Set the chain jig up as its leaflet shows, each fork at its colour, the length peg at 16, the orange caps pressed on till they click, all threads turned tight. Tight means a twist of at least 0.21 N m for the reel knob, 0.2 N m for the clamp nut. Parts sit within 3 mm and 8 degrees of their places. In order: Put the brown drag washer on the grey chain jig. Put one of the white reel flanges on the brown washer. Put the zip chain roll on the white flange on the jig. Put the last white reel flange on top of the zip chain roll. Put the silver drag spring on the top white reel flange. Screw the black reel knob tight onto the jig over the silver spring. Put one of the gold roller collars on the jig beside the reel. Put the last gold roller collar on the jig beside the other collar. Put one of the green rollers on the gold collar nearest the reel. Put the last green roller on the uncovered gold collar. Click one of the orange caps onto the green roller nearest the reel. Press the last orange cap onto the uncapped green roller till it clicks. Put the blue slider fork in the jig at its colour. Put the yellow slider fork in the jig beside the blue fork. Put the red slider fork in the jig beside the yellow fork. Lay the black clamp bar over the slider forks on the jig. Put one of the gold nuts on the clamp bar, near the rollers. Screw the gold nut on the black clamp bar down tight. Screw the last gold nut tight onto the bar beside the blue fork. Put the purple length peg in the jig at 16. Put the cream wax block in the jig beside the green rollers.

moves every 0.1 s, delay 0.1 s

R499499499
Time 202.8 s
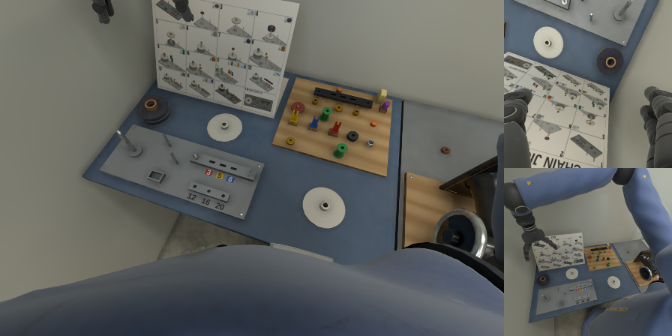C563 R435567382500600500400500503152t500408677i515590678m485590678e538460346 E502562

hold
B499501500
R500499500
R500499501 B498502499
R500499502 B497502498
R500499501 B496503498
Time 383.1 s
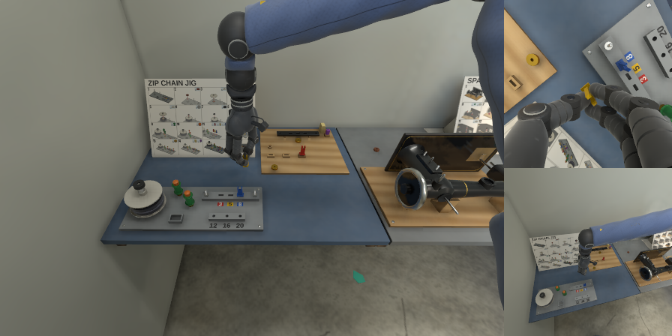C543 R486616387500600498434498425000t500492676i515511679m485506676e585494360 E495543

R474525462498500500500e480519513
R483529475e486521512
R492526487e493519509
R498515496e499512505
hold
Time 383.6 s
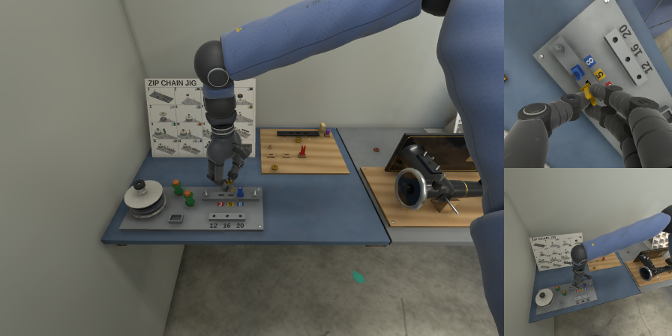C543 R475627371500600496434497425000t500492676i515511679m485506676e576501365 E495543

hold
hold
hold
R499499500498501500500
R500499500497502500500
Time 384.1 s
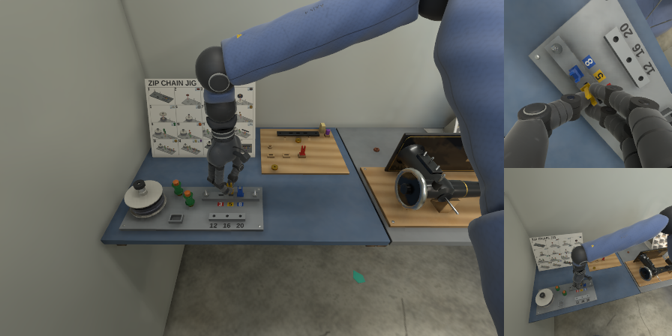C543 R475629371500600495434496425000t500492676i515511679m485506676e576502366 E495543

R500500500496502501500i500490496m500497499
R500500500497502501500
R500501499497501500500
R499501499
R499502499
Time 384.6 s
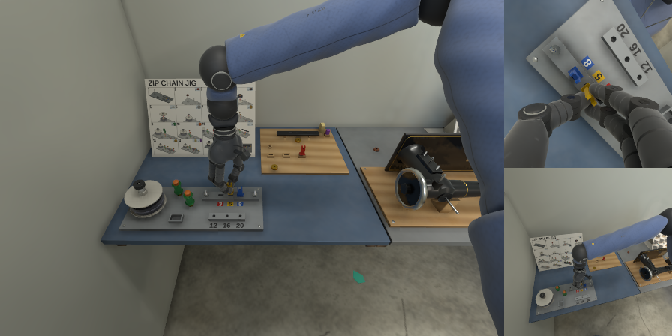C543 R475629371499599490432492427000t500492676i515510678m485506676e577504366 E495543

R499503499
R500504499
R499504499
R499504499
R499504499
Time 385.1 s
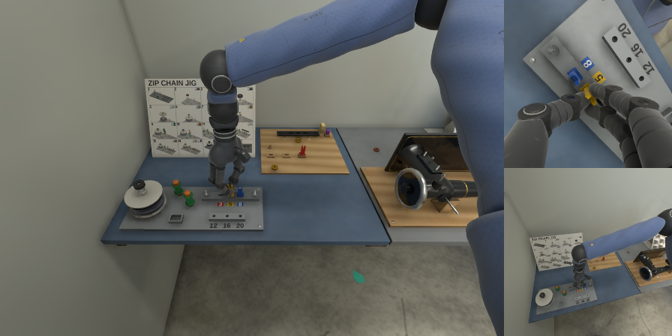C543 R476631371499599489432491427000t500492676i515510678m485506676e577506367 E495543

R499504499
R499503499
hold
R499499499
hold
hold
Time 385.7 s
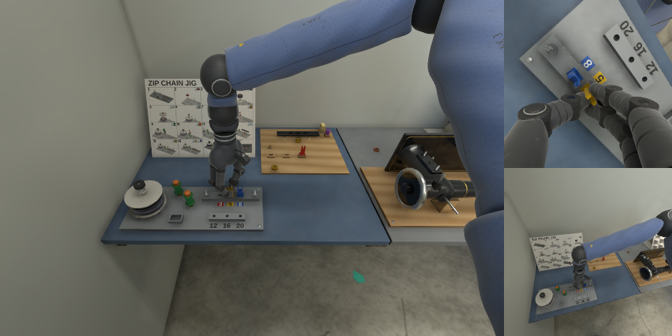C543 R475633371499599489432491427000t500492676i515510678m485506676e576507368 E495543

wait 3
Rt500505498i500492497m500498499
R499498499t500502499i500497499m500499500
Rt500499500i500501500m500501500
R499495499t500498500i500502500m500502500
R499484499t500497500i500503500m500504500
R500471499t500496500i500504500m500505500
R504458502t500491500i500507499m500509501
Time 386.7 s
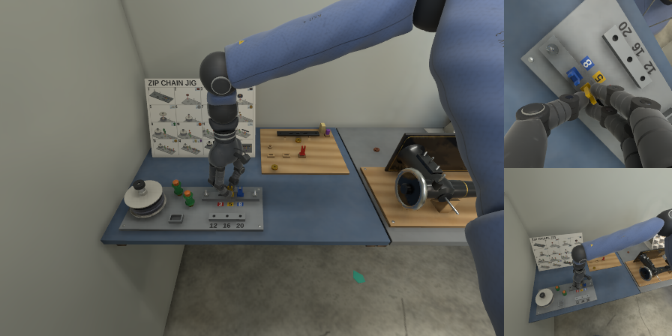C543 R475631371499599489432491427000t500489676i515513679m485508676e577506367 E495543

R509452506i500505499m500508501e514472486
R519454516501500500500m500506501e520473484
R530464524e526480484
R539478531501500499500t500499500m500502501e530489486
R542488533502499499500e530495488
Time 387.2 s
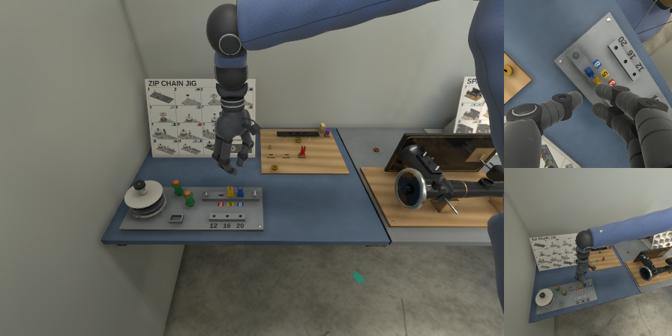C543 R484610378499600490432492427015t500481676i515519678m485517677e586493360 E495543

R543496534e529499490
R543501533503500499500
R543506534503500499500
R542508533
R542511533503500499500e521509495
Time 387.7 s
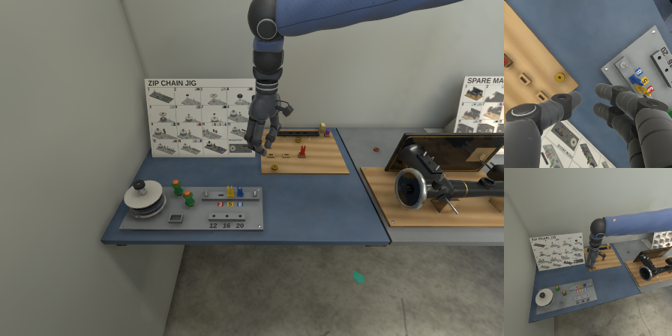C543 R506608396499600494432494426016t500480676i515519678m485518678e601493354 E495543

R542513533e520509495
R542514533503499499500e519511496
R542516532503499499500e518513497
R540518531e516514498
R538518530503500499500e513515500
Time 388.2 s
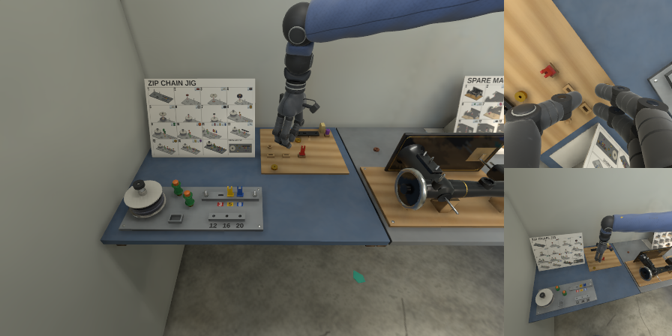C543 R528615414499600497433497426016t500480676i515519678m485518678e611498351 E495543

R530516524e510512500
R520513516503500500500
R510507507
hold
R499498499
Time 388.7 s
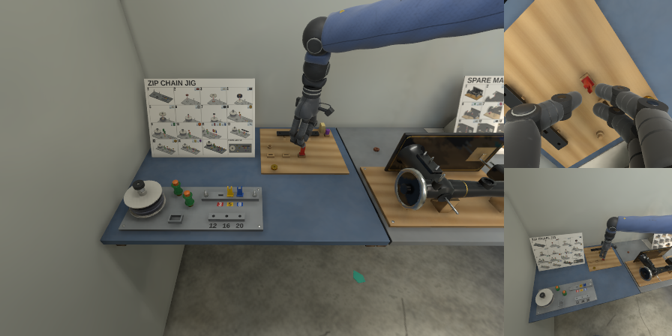C543 R542624425499600500433499426016t500480676i515519678m485518678e616503351 E495543

hold
R499500499
R498506499500499499500
R498513499
R498518499
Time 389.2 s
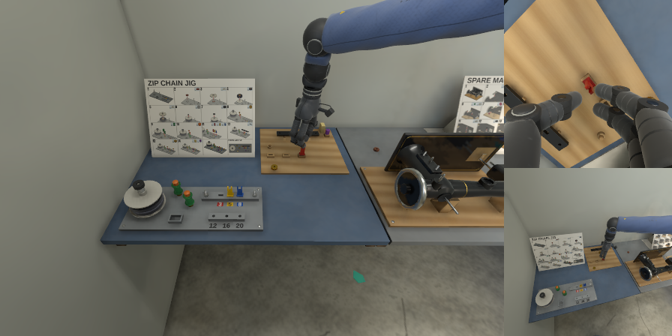C543 R542625425499600500434500425016t500480676i515519678m485518678e616503351 E495543

R500518499
R500514499
R499509499
R499503499
hold
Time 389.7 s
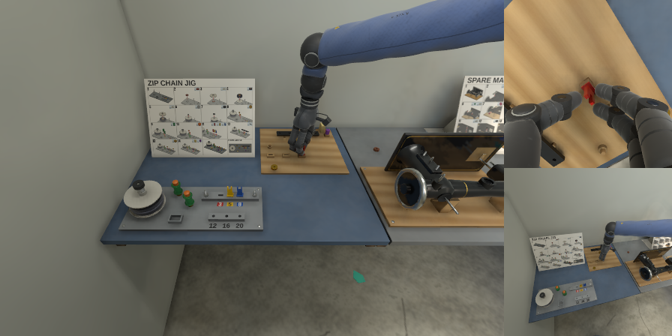C543 R542633425500600500434500425016t500480676i515519678m485518678e616508353 E495543

hold
hold
Rt500504500i500496500m500495500
hold
Rt500504500i500495500m500495500
Rt500504500i500495500m500495500
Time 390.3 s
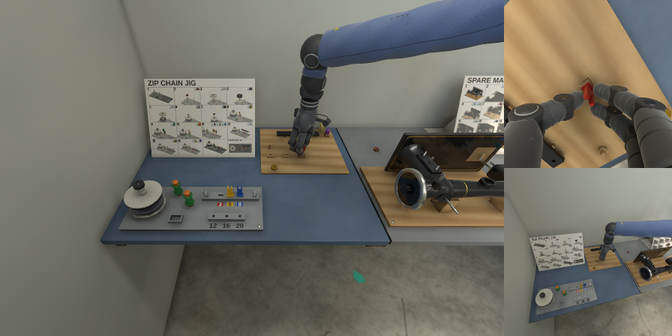C543 R542634425500600500434500425009t500483676i515516678m485514678e616509353 E495543

Rt500504500i500495500m500495500
Rt500504500i500495500m500494500
Rt500504500i500495500
Rt500504500i500496500
Rt500502499i500498499m500498499
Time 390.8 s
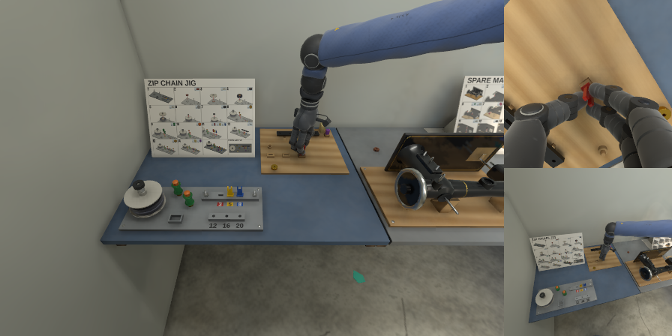C543 R542634425500600500434500425000t500489677i515510679m485507678e616509353 E495543

Rt500505497i500496497m500496498
Rt500507496i500493496m500495497
hold
R499495499m500496498
R499489499
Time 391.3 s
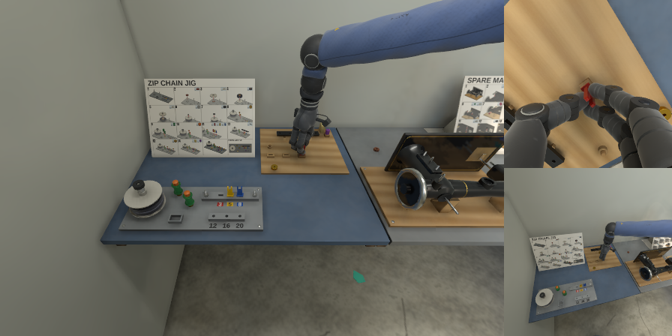C543 R542634425500600500434500425000t500490675i515510678m485504676e616509353 E495543

R493483495e496491499
R483479488i500493497m500497499
R471477480499500500500
R463478473
R458479470e483489504
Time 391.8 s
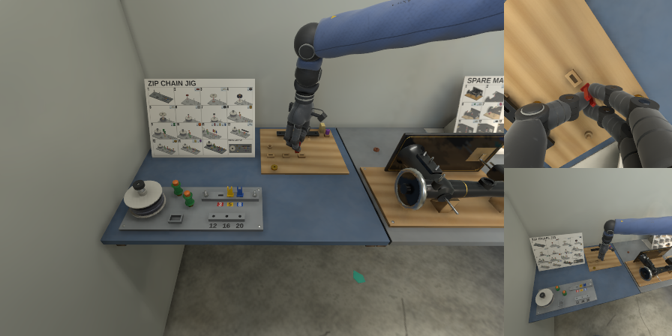C543 R534625419500600500434500425000t500491675i515510678m485504676e614504353 E495543

R457480469499500500500e480488505
R456482469498500500500e479490506
R456484469e479492506
R456485468e477492506
R455486468
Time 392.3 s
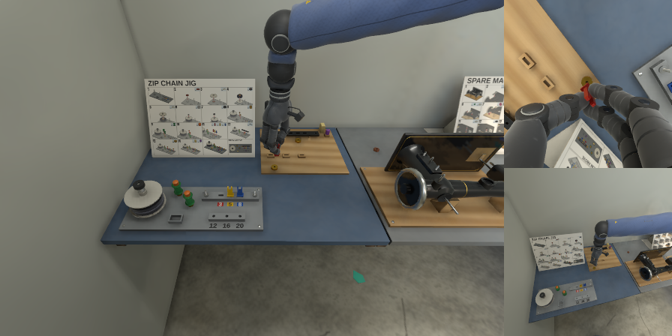C543 R512616403500600499434499425000t500491675i515510678m485504676e604497355 E495543

R455488468498500500500
R455490468
R455493467e471497508
R455496467498500501500e471498508
R455501467
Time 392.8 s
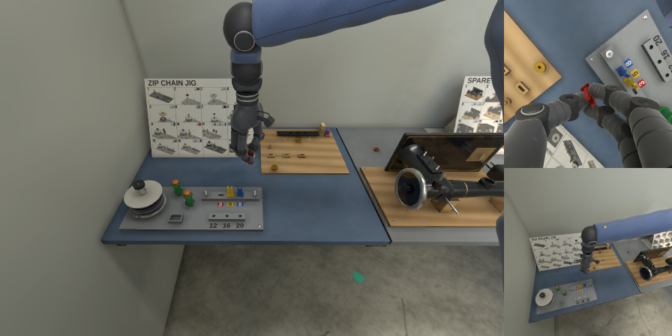C543 R489612387501600497434498425000t500491675i515510678m485504676e590493358 E495543

R455508468
R459518471499500500500
R466529475e469521515
R477533483e478522513
R488530490e488521510
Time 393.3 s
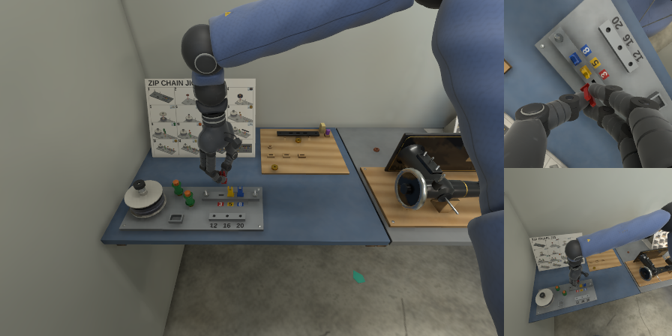C543 R469621373501600495434497425000t500491675i515510678m485504676e572497365 E495543

R495520496e497514506
R499509498
hold
hold
hold
R499499499499500501500
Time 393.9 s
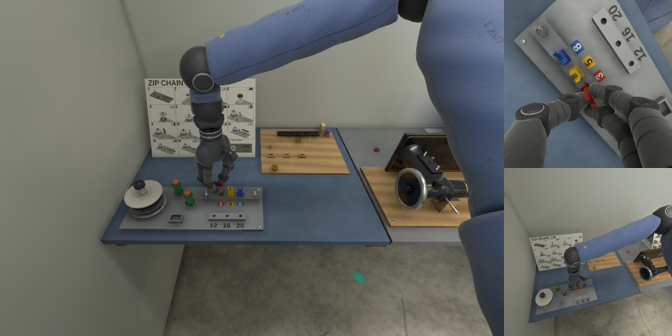C543 R467628371500600495434496425000t500491675i515510678m485504676e568503367 E495543

R500500499499501501500
R500501499499502501500
R500501499499502501500
R499502499
R499503499
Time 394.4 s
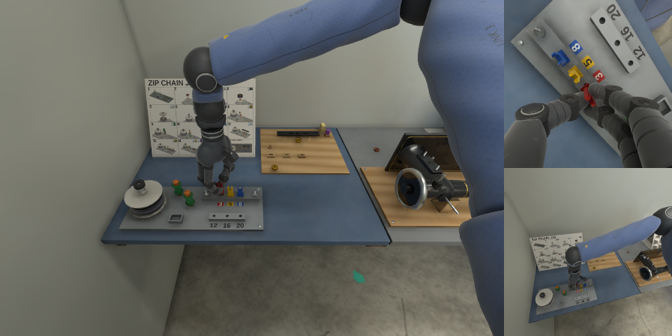C543 R468629371498600493432494427000t500491675i515510678m485504676e570504368 E495543

R499504499
R499504499
R499504499
R499504499t500505498i500492497
R499504499
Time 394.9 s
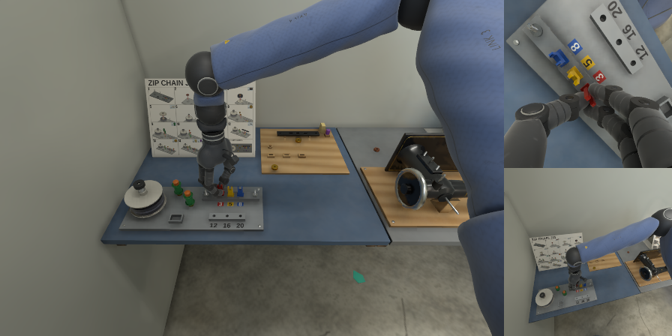C543 R467632371498600493432494427000t500491675i515510678m485504676e570506368 E495543

R499504499
R499503499
hold
R499499499
R500499499
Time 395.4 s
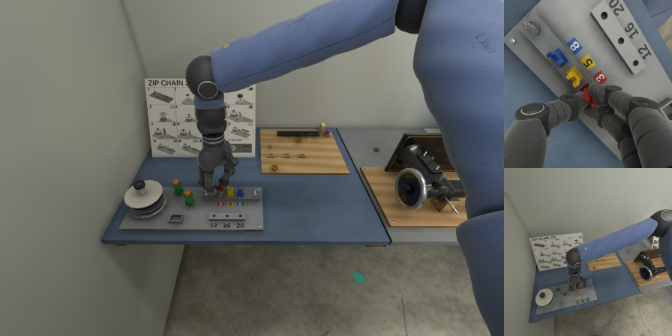C543 R467633371498600493432494427000t500490675i515509678m485504676e570508369 E495543

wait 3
R499499499
Rt500503499i500495498m500498499
Rt500501500i500499500m500499500
R499498499t500499500i500501500m500501500
Rt500498500i500502500m500503500
R499494499t500496500i500503500m500504500
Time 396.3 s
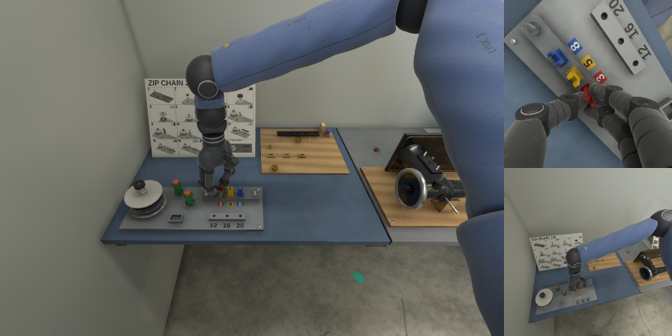C543 R467633371498600493432494427000t500489676i515511678m485504677e570507369 E495543

R499483499t500494500i500505500m500508500
R500470500t500486500i500514500m500517501
R502457502500499500500t500483500i500517500m500521501
R506450506500498500500i500513500e512470486
R514452515500496500500t500493501m500509501
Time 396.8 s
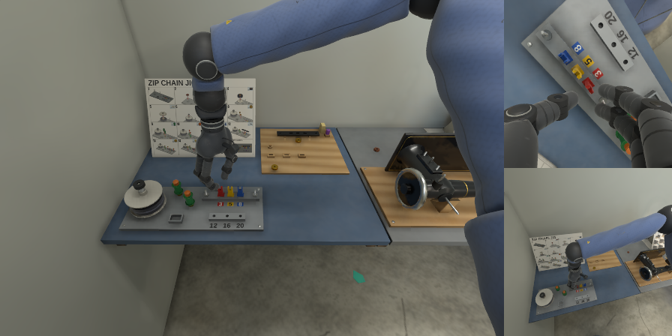C543 R468620372498600493433494426030t500473676i515526678m485524677e572501366 E495543

R523460524500494500500
R531472532500493500500
R535482536501492500500m500501500
R537491537501491500500e521493491
R537496538501491499500
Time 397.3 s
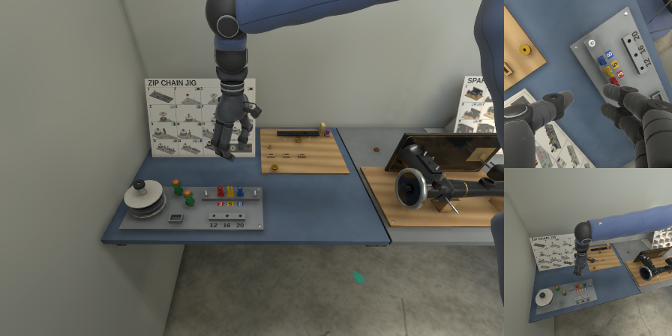C543 R483604387497600494442493419039t500468677i515530678m485529678e584491359 E495543

R537501538502491499500
R537505538502490500500
R538507538502490500500
R538509538502491499500e512505498
R537511537502491499500e508505500
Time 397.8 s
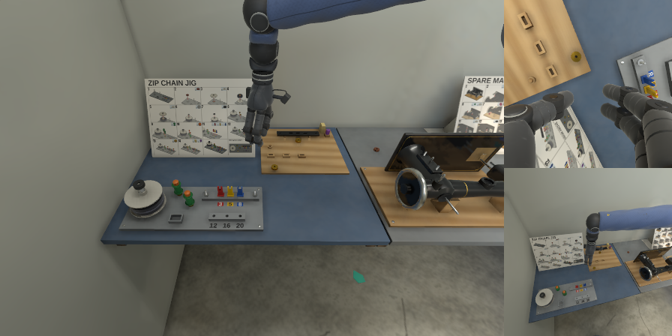C543 R503606408498600495457494410039t500468677i515530678m485530678e594491356 E495543

R536512536502491499500e508507501
R536513536502491500500e507510502
R536515536502491500500e505511503
R536516537502491500500
R535517536502492499500
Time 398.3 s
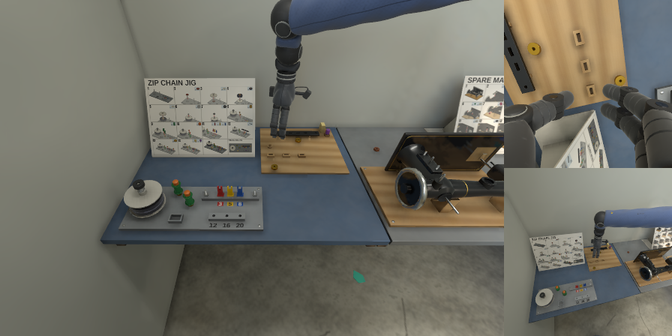C543 R522614427498600496473496404039t500468677i515530678m485530678e598494356 E495543

R534518535502492499500
R534518536503491499500e503524509
R535519536503491500500e504528510
R535521534502491500500e500525510
R533521533502492499500e496525511
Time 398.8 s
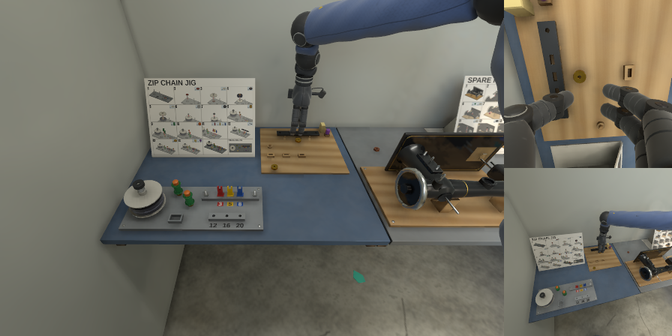C543 R541624447498600498488498401039t500468677i515530678m485530678e599503359 E495543

R529519531502493499500e497531512
R523518524502494499500e498529510
R516513516502496500500e497519507
R507505507
hold
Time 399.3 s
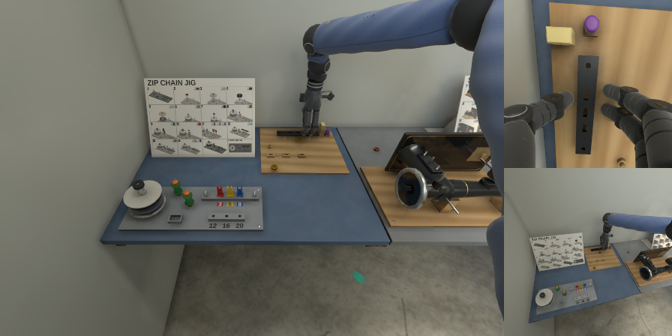C544 R554633460499600499499499400039t500468677i515530678m485530678e598514363 E495543

R498498498501500499500
hold
R499501499
R499507499
R498512499
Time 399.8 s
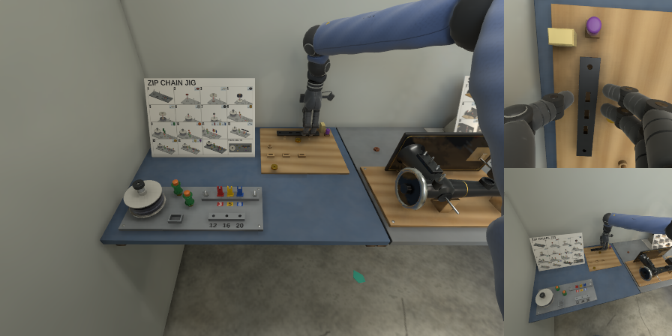C543 R554634460499600500499500400039t500468677i515530678m485530678e598514363 E495543

R499511499
R499506499
hold
hold
R499499499
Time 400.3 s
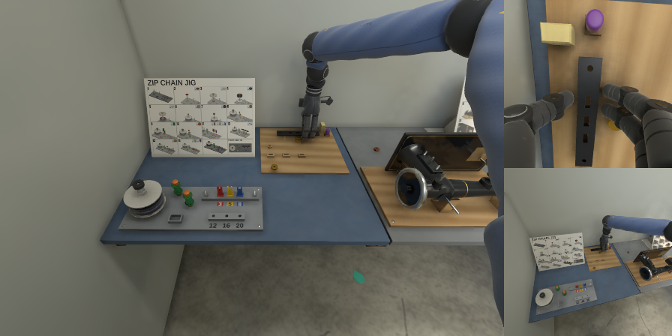C543 R554638460499600500499500400039t500468677i515530678m485530678e598517364 E495543

hold
Rt500506500i500495500m500495500
hold
Rt500506500i500495500m500495500
Rt500506500i500495500m500495500
Rt500506500i500495500m500495500
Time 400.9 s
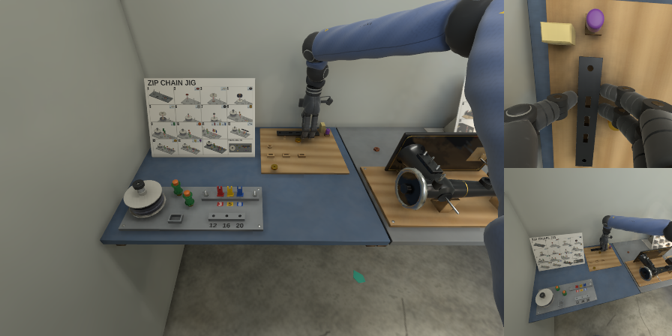C543 R554638460499600500499500400029t500474677i515525678m485525678e598517364 E495543

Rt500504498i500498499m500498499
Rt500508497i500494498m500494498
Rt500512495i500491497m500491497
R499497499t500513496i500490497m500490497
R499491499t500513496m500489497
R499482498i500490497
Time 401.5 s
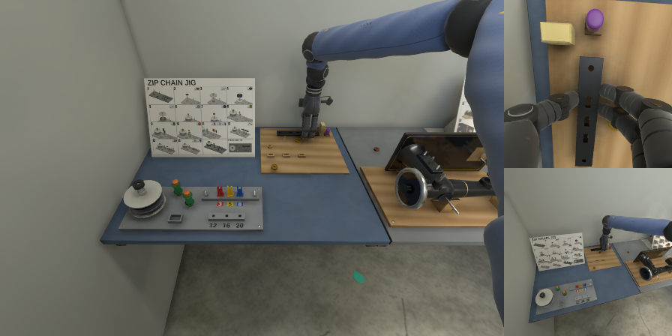C543 R554638460499600500499500400025t500477676i515524678m485524678e598517364 E495543

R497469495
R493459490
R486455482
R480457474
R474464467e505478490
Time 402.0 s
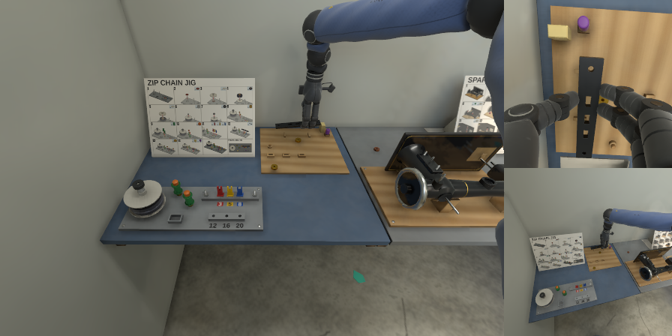C543 R550621455499600501499501400025t500476677i515524678m485524678e601508360 E495543

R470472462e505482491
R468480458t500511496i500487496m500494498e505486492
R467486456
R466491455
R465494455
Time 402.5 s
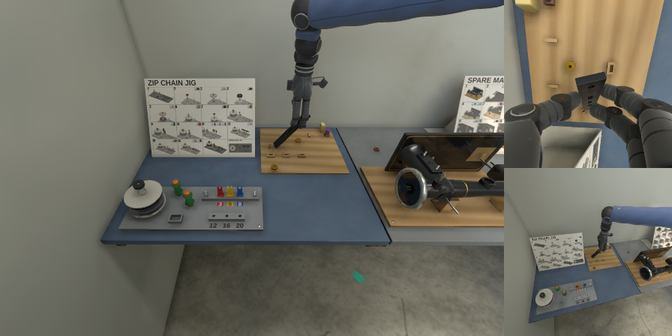C543 R535610435500600501499501400017t500480676i515525678m485513675e605498354 E495543

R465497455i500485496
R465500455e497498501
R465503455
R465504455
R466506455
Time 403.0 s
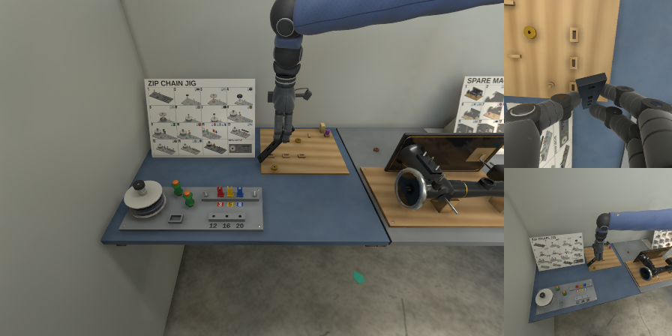C543 R517610412500600501499501400017t500480676i515525679m485513675e606495353 E495543

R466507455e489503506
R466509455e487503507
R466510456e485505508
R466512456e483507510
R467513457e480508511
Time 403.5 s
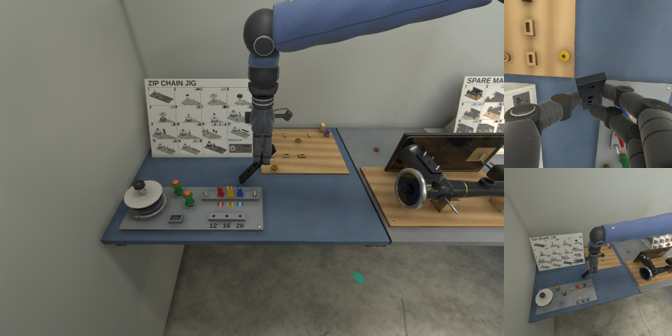C543 R500615389500600501499501400017t500480676i515525679m485513675e599496356 E495543

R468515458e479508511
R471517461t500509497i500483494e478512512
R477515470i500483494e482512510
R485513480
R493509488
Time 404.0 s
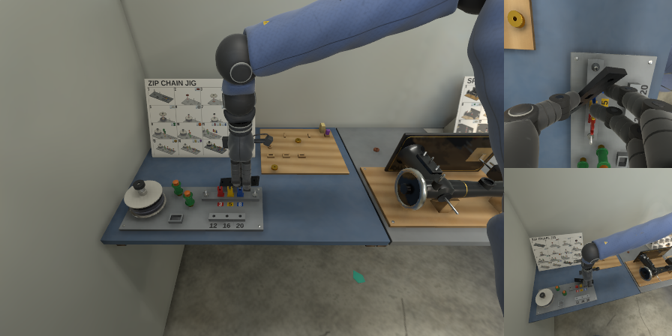C543 R486623371500600502498502400023t500477676i515532681m485513675e588499362 E495543

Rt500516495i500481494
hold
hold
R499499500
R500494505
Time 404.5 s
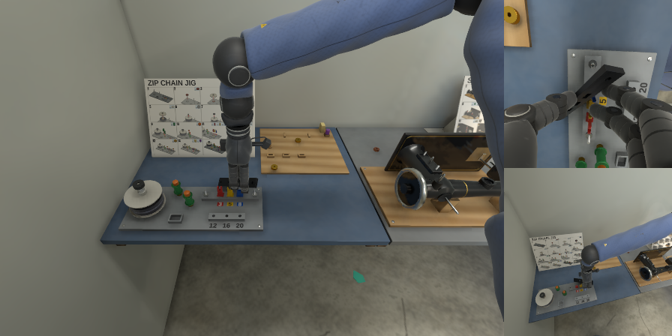C543 R485623370499600503498503400025t500473677i515528681m485513675e587499362 E495543

R500493508
R500494510498497499500
R499497513498494499500t500513496i500479493
R497499517499491500500
R496502520500490500500t500506499i500493498m500498500
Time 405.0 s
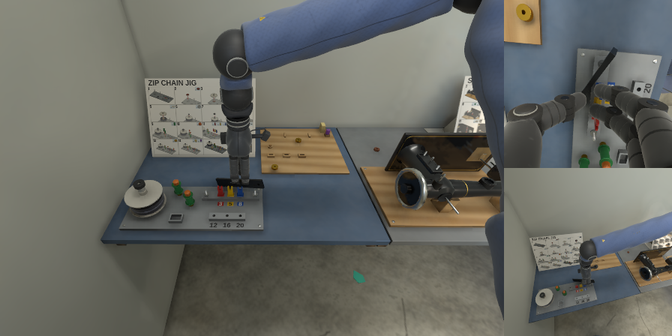C543 R485621376500600500504500400003t500488673i515514676m485513675e587499362 E495543

R495504521500490500500i500498500m500497500
R495503516500492499500t500496504i500503503m500502503e491501503
R497501507t500496504i500502503m500502503e495499501
R498498501501499500500t500498503i500500502m500500502
Rt500502501i500497501m500497501
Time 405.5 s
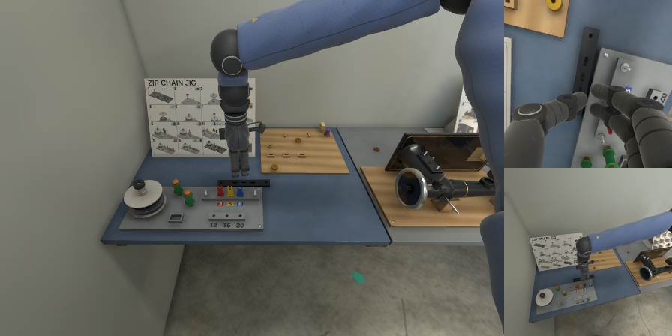C543 R483623384500600500516500401003t500487676i515513677m485513678e583499363 E495543

R500499499500500500500t500498500i500502500m500502500
R499504504500503500500t500492500i500506500m500506500
R497509512500507500500
R497514517500510500500
R497518517500510500500
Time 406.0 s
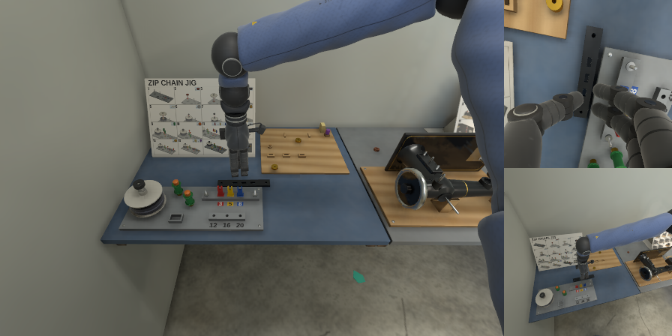C543 R483625387500600500510500400013t500481676i515517678m485517678e583501364 E495543

R498521512500507500500
R499523505501503500500
R499520500501501500500
R499514498e498508503
R499507499e498505502
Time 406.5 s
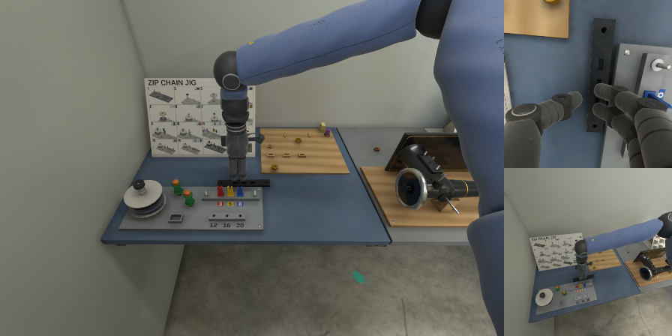C543 R482636391500600499501499400015t500480676i515518678m485518678e580509367 E495543

Re499503501
hold
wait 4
R500499499
hold
hold
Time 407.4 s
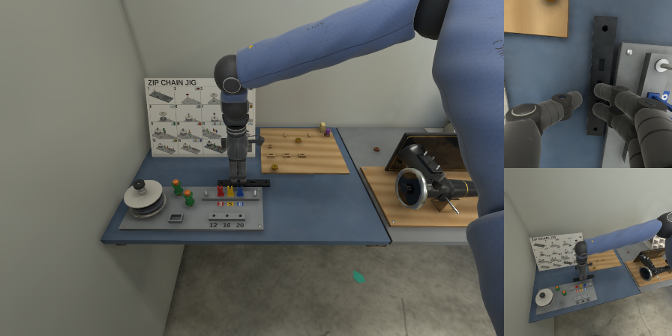C543 R483638392500600500501500400015t500480676i515518678m485518678e580510368 E495543

hold
R499500499
R499501499
R499503499
R499504499
R499504498
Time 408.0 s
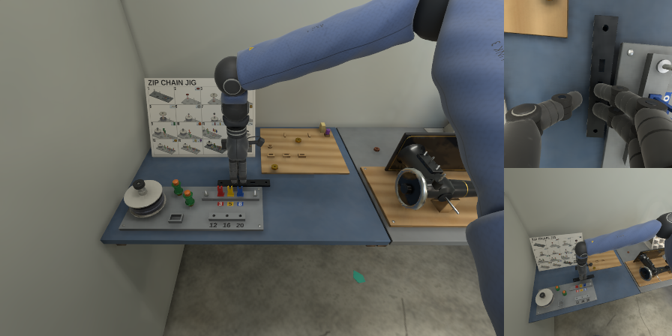C543 R483639392500600500501500400015t500480676i515518678m485518678e580510368 E495543

R499499499
Ri500501501
Rm500502501
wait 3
Ri500501500
R498499500i500502501
R496500501m500502501
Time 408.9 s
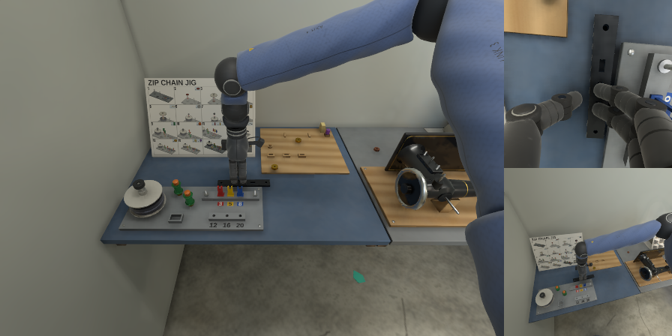C543 R483639392500600500501500400015t500480676i515517678m485517678e580511368 E495543

R492500504
R489500506i500501500
R486500508
R484500509
R484500510
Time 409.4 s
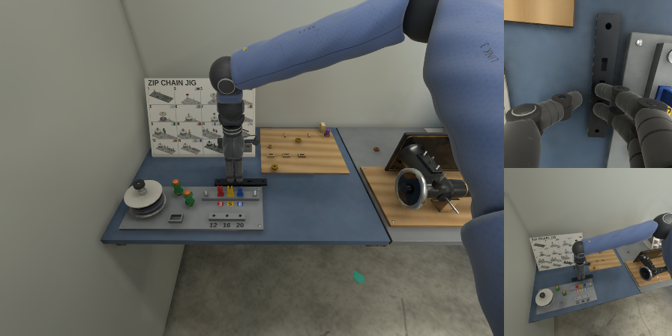C543 R479639394500600499501499400016t500480676i515519678m485519678e576511369 E495543

R485500511
R489500512i500499500
R492500513m500499500
R495500513
R497501511i500498500
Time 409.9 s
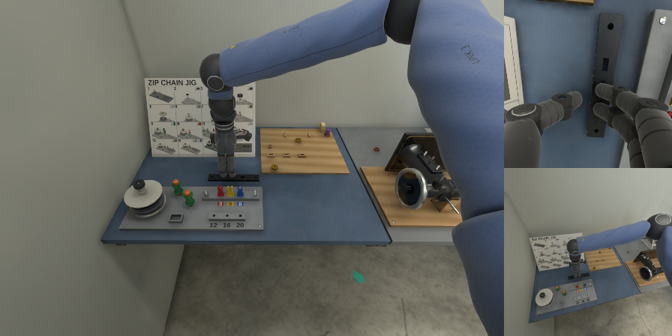C543 R472639400500600499501499400017t500480676i515520678m485519679e569513371 E495543

R499501509
R499501506
R500500503
R500500501i500498499
Rm500500499
